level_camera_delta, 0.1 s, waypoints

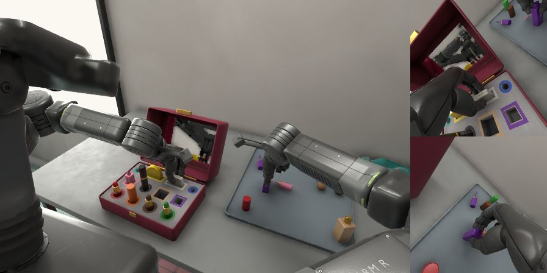R 188 500 566, 0 100 0, 29 0 96, 18, tips 16 30 125, 24 63 126, 6 63 126, -10 40 66, -22 39 60. L -87 491 554, -3 100 1, -43 0 -90, 8, tips 15 -34 124, 24 -57 126, 6 -57 125, -10 -43 56, -22 -42 51. Base. Camera 559, 0 53 85, 100 0 0

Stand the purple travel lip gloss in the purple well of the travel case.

R500500500500499500484t500503500i500499499m500499499r500500500l500500500 L500499500500500500492t501487496i498509497m500506497r500500500l501501501 B500500500
